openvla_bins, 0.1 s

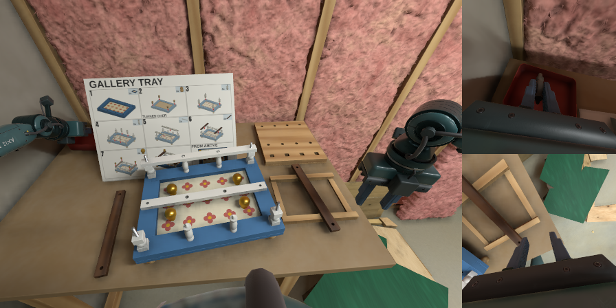R 322 106 461, 0 75 67, 98 14 -16, 42. L -530 -83 736, -7 -6 100, 100 -4 7, 15. Base. Head 7 41. Camera 482, 0 -75 -66

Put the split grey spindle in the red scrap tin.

128 128 128 128 128 128 98 128 129 129 128 128 128 19 128 128 128 128 128
